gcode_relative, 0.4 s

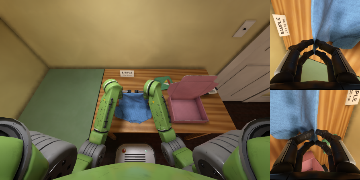R 485 -88 146, 41 -1 -91, 91 0 41, 0, tips 19 -8 147, 18 8 147, -18 8 147, -18 -7 147. L 486 114 146, 41 0 -91, -91 0 -41, 0, tips 18 6 147, 18 -9 147, -18 -9 148, -18 7 147. Base. Head 0 57. Camera 102 0 797, 54 0 -84, 0 -100 0

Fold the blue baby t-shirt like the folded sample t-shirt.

T1 G91 G1 X35.6 Y0.7 Z-34.8 A0.3 B1.4 C-0.2 S0.0
T2 G91 G1 X35.6 Y-0.2 Z-34.7 A0.1 B0.8 C0.0 S0.0
